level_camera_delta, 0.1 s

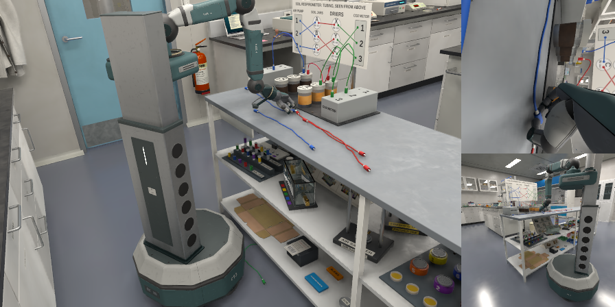R 252 635 1674, 62 69 -38, 52 0 85, 3, tips 18 33 106, 18 59 107, 6 44 67. Base. Camera 1437, -4 44 90, 100 8 0

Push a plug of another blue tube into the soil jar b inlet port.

R500499500500500500497t500505498i501494498m500500500 B500500500
